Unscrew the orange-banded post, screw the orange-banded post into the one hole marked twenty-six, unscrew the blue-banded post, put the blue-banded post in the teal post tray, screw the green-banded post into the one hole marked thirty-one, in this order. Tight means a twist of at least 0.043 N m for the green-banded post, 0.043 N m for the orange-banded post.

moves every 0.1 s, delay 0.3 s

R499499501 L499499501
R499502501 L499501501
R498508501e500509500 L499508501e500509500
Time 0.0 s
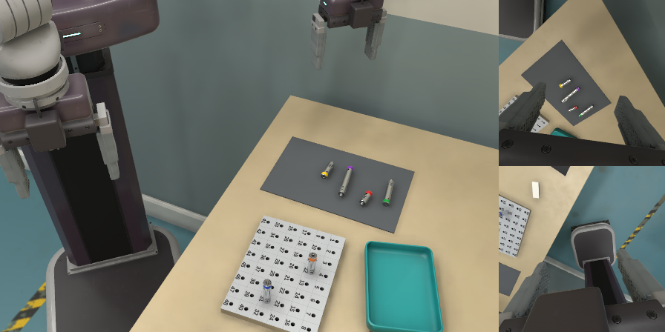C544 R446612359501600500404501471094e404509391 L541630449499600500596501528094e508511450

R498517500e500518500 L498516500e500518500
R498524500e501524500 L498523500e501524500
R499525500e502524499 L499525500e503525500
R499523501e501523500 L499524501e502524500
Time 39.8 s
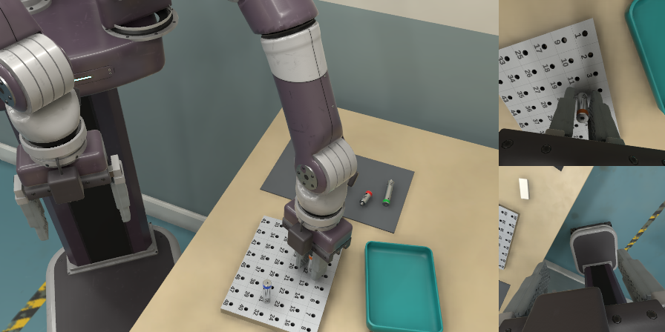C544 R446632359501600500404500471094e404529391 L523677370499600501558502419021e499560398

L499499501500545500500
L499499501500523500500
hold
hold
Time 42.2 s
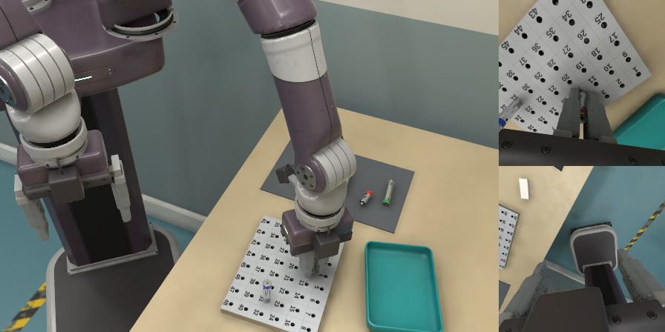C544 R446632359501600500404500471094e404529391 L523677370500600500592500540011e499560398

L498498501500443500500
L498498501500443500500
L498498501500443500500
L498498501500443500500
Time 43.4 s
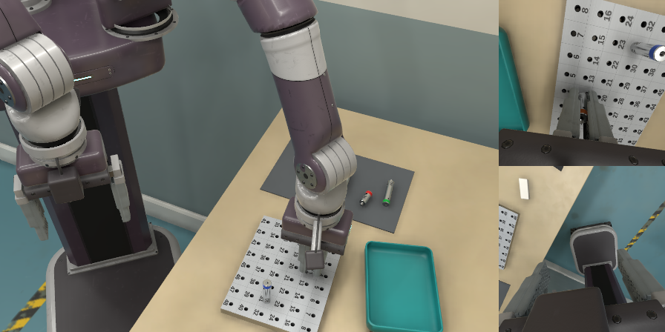C544 R446632359501600500404500471094e404529391 L523676370499600501403499524011e499560398

L499496501
hold
hold
hold
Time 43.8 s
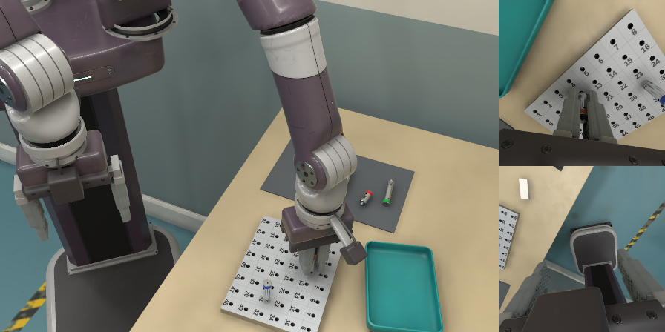C544 R446632359501600500404500471094e404529391 L523675370500600501404500473011e499559399

L499496502
L497494504
L494492511500499500500
L491491519500498500500
L488493527500497501500
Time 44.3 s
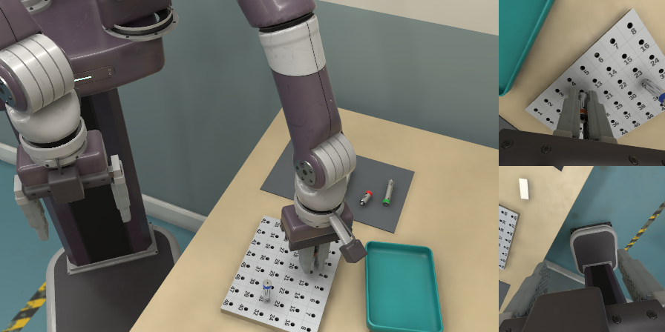C544 R446632359501600500404500471094e404529391 L523674370500600501404500474011e498558399

L486497531500497501500
L487502528500497500500
L489505521
L493505513501499500500
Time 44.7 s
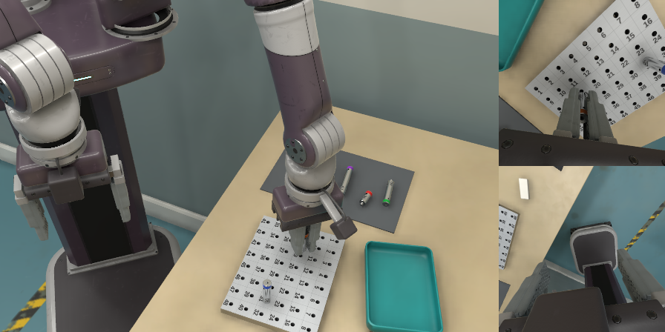C544 R446632359501600500404500471094e404529391 L519672379499600500404499471011e498553402

L497504506
L498503502
hold
hold
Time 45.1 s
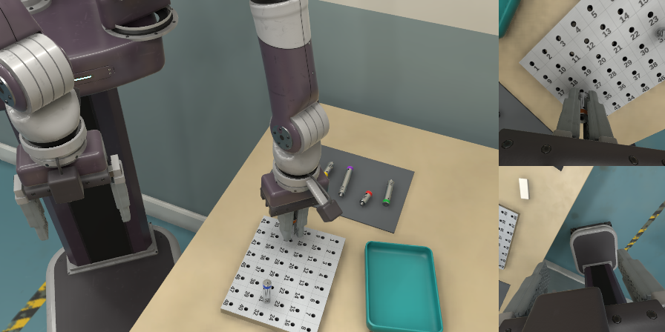C544 R446632359501600500404500471094e404530391 L516674386499600501405500468011e498551405

hold
L499500501
L499502500
L499503500
L499502500
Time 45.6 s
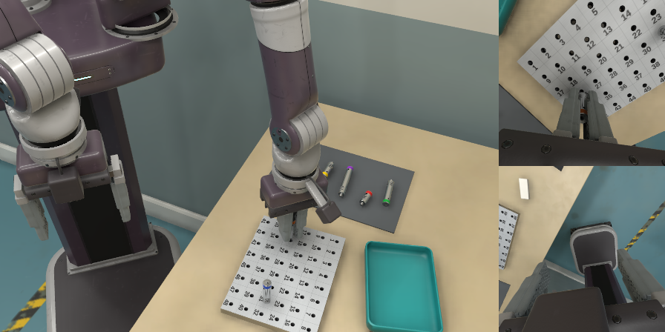C544 R446632359501600500404500471094e404529391 L516675387499600501405500468011e498552405

L499501501
L499502501500504500500
L499501501499523500500
L499500501499543500500
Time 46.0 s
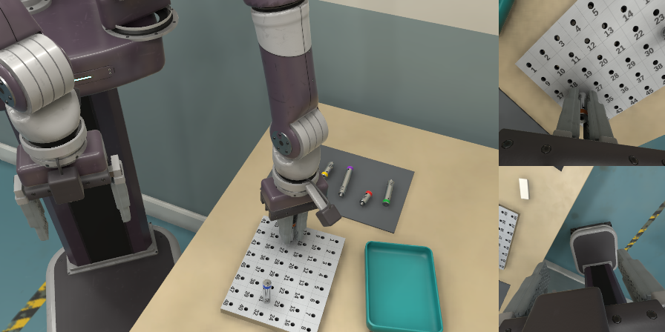C544 R446632359501600500404500471094e404530391 L516676386499600501405500468012e498553405

L499500501500554500500
L499500501500557500500
L499500501500558500500
L499500500500558500500
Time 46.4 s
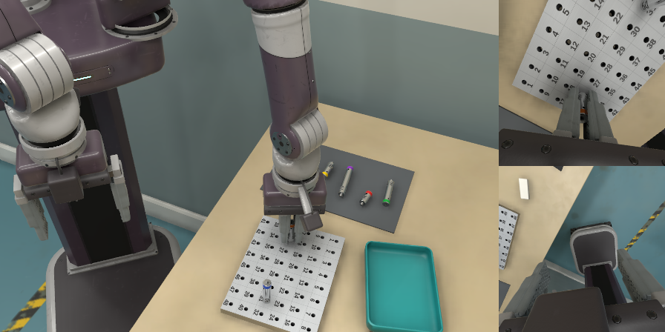C544 R446632359501600500404501471094e404529391 L516677387499600501400499509012e499554405

L499500500500558500500
L499500500500558500500
L499500500500557500500
L499500500500557500500
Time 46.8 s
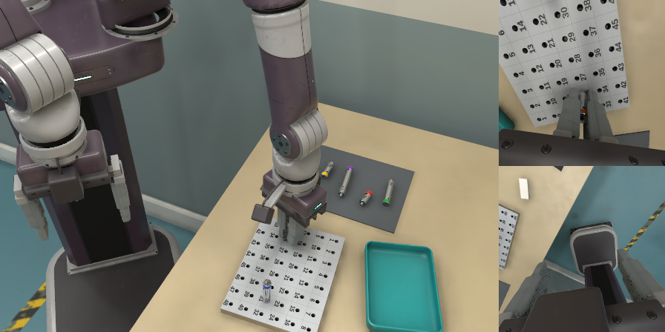C544 R446632359501600500404500471094e404530391 L516677386500600501439499580012e499554404

L499500500500558501500
L499500500500558500500
L499500500500558500500
L499499500500557500500
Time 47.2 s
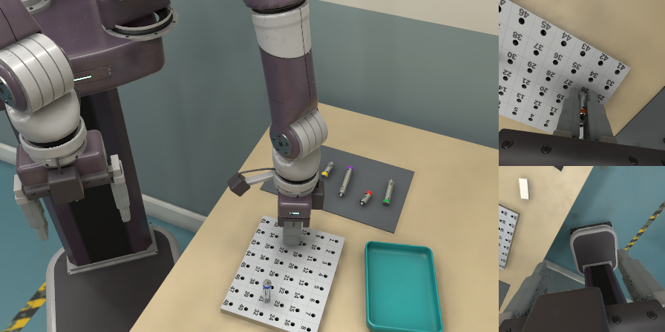C544 R446632359501600500404501471094e404530391 L516677386500600501517500598012e499554404

L499499500500557500500
L499499501500557500500
L499499501500557500500
L498499501500557500500
